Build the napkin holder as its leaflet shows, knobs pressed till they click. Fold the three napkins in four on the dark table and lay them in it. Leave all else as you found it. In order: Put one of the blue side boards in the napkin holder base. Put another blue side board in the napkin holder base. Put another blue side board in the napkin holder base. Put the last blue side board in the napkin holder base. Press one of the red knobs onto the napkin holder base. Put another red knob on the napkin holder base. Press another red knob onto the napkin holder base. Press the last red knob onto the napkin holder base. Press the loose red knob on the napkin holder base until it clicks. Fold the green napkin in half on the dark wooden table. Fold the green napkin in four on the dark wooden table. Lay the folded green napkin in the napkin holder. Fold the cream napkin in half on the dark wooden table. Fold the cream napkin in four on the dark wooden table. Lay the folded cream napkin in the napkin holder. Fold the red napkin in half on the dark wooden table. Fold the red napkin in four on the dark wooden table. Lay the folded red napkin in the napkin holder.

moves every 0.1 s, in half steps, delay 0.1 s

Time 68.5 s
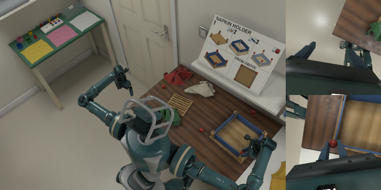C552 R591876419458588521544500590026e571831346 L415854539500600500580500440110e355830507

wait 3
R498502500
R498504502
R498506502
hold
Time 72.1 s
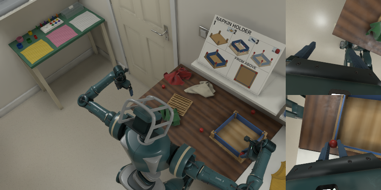C552 R591880420458588522544499590026e571831346 L415854539500600500580500440110e355830507

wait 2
R500518498
R500516498
R500512498
R498508500
R498506500
R500502500
R500498500
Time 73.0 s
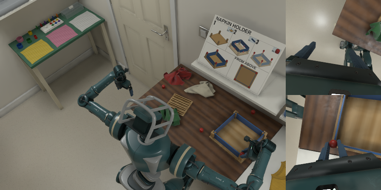C552 R591880420458588521544499590026e571832346 L415854539500600500580500440110e355830507

R500494500
R498492500
R500490500
hold
hold
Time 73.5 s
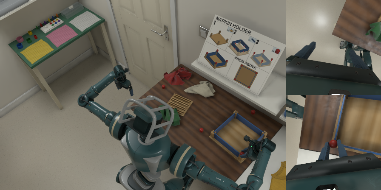C552 R591879420458588521544500590026e571831346 L415854539500600500580500440110e355830507

R500496498500500500500
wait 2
R500498498
R500502498
hold
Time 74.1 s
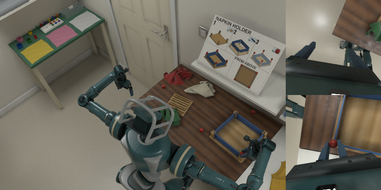C552 R591879420458588521544500590026e571831346 L415854539500600500580500440110e355830507

R500502500
hold
hold
R500498500500500500518
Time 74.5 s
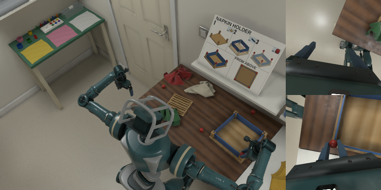C552 R591880420458588521544500590026e571831346 L415854539500600500580500440110e355830507

hold
hold
R500502500498500500500
hold
